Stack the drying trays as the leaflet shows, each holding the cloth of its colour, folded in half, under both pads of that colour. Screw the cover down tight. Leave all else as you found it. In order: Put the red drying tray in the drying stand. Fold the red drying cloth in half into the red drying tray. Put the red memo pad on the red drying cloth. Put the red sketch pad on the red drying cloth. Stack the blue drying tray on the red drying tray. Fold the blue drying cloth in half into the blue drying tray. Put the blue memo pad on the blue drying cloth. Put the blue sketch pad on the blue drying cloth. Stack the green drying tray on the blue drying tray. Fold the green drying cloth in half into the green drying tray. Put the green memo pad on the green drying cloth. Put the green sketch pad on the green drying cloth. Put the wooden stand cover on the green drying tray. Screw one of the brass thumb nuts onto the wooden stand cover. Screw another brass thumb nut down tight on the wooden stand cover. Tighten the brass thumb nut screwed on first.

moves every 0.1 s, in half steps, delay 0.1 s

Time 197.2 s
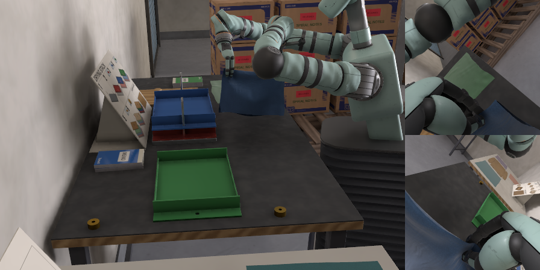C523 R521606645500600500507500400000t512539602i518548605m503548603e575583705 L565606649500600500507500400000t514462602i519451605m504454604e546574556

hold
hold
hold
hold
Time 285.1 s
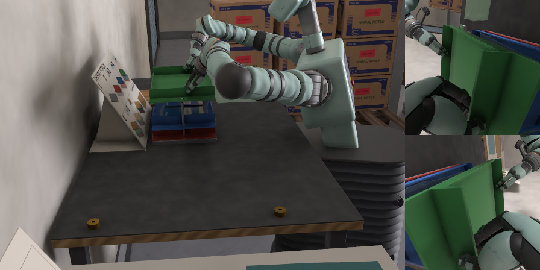C523 R479610681442581497506500400000t513532603i516544603m504545602e562595737 L484610607442581497507501400000t514467603i519455604m504454603e519574512

L503500501
R504500500 L503500501
R504500500 L503500501
R502500499 L503500501
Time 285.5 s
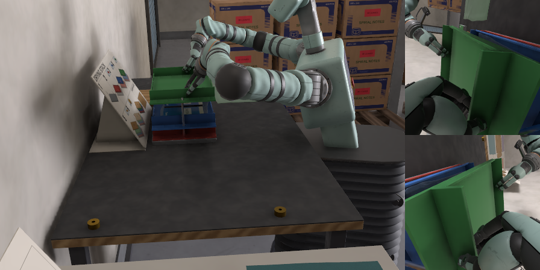C523 R479611681442581497506500400000t513532603i517545603m504545602e563595737 L484611607442581497507501400000t514467603i519455604m504454603e519575512

R502500499 L503500501
R503500498 L503500501
hold
R504498500 L504498500
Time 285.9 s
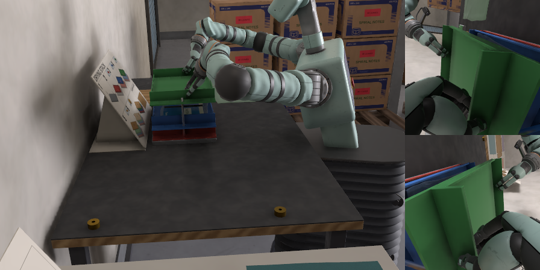C523 R479612681442581497506500400000t513532603i517545603m504545602e563596737 L484612607442581497507501400000t514467603i519455604m504454603e519575512

hold
hold
L503494501
hold
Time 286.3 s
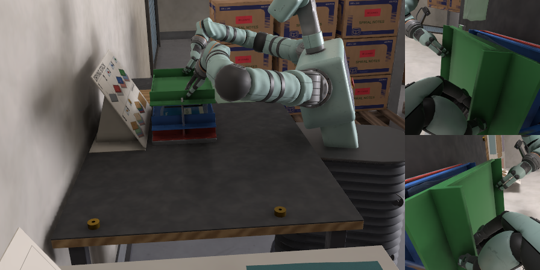C523 R479612681442581497506500400000t513532603i517545603m504545602e563596737 L484612607442581497507501400000t514467603i519455604m504454603e519575512

L503496501
R503498498 L503498501
R503502498 L504502500
R503504498 L504506500
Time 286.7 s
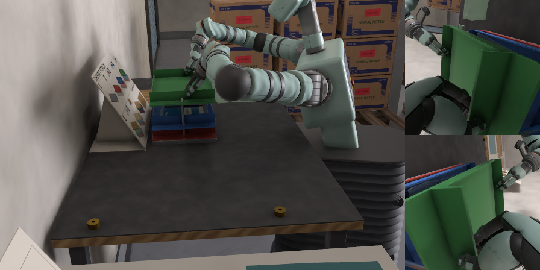C523 R479613681442581497506500400000t513532603i517545603m504545602e563596737 L484612607442581497507501400000t514467603i519455604m504454603e519576512

R502506499 L503506501
R503506498 L503506501
R503506498 L504506500
R503506498 L504506500
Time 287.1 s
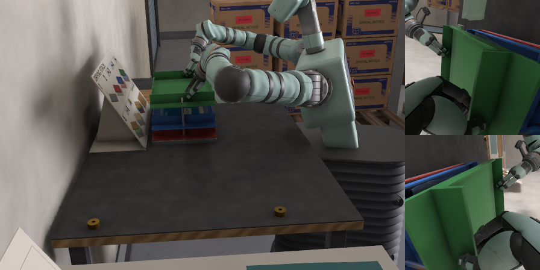C523 R479615681442581497506500400000t513532603i517545603m504545602e563597737 L484615607442581497507501400000t514467603i519455604m504454603e518577512

R503506498 L503506501
R504506500 L503508501
R504506500 L503508501
R503506498 L503506501
